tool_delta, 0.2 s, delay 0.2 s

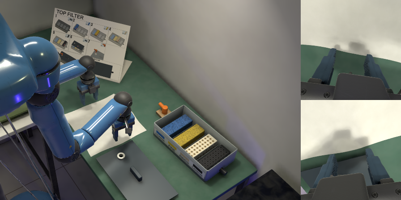R -49 1408 1189, -1 100 3, 87 0 49, 57. L -218 1414 1411, 0 100 0, -82 0 -57, 57. Base. Camera 1461, 4 70 71, 100 -5 0

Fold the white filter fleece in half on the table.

R518486506500497490500 L500500500 B500500500
